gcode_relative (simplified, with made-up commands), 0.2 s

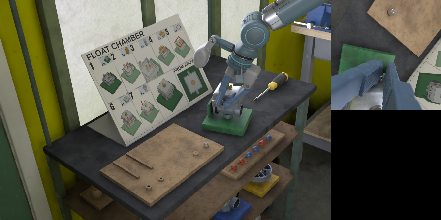R 526 159 108, 35 6 -93, 92 17 36, 8. Base. Camera 39 1119 745, 50 -69 -52, -83 -55 -7

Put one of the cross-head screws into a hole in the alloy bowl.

G91 G1 X0.2 Y-0.8 Z-1.5 A0.0 B0.0 C0.0 S8.1
